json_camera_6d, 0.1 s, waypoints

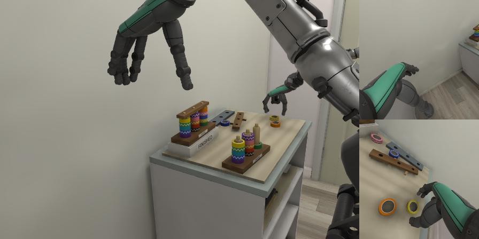R 445 -39 1376, 5 93 36, -76 -20 62, 64, tips 15 7 124, 23 86 125, 6 86 125, -10 40 66, -22 39 60. L -38 -67 487, 5 93 36, 83 16 -53, 96, tips 15 12 123, 21 -106 124, 4 -106 125, -13 -107 122, -28 -104 102. Base. Camera 532, -5 -93 -36
{"right": {"position": [0.445, -0.039, 1.376], "rotation": [-0.645, 0.304, -0.701, -0.762, -0.199, 0.616], "gripper": 0.064, "thumb": [0.015, 0.007, 0.124], "index": [0.023, 0.086, 0.125], "middle": [0.006, 0.086, 0.125], "ring": [-0.010, 0.040, 0.066], "little": [-0.022, 0.039, 0.060]}, "left": {"position": [-0.038, -0.067, 0.487], "rotation": [0.553, -0.324, 0.768, 0.832, 0.165, -0.530], "gripper": 0.096, "thumb": [0.015, 0.012, 0.123], "index": [0.021, -0.106, 0.124], "middle": [0.004, -0.106, 0.125], "ring": [-0.013, -0.107, 0.122], "little": [-0.028, -0.104, 0.102]}, "base": [0.000, 0.000, 0.000]}

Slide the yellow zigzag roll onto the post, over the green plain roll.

{"right": {"position": [0.445, -0.019, 1.384], "rotation": [-0.642, 0.307, -0.703, -0.765, -0.199, 0.612], "gripper": 0.053, "thumb": [0.015, 0.013, 0.124], "index": [0.023, 0.079, 0.125], "middle": [0.007, 0.079, 0.125], "ring": [-0.010, 0.040, 0.066], "little": [-0.021, 0.039, 0.060]}, "left": {"position": [-0.038, -0.067, 0.487], "rotation": [0.552, -0.323, 0.769, 0.832, 0.163, -0.530], "gripper": 0.096, "thumb": [0.015, 0.012, 0.123], "index": [0.021, -0.106, 0.124], "middle": [0.004, -0.106, 0.125], "ring": [-0.013, -0.107, 0.122], "little": [-0.028, -0.104, 0.102]}, "base": [0.000, 0.000, 0.000]}
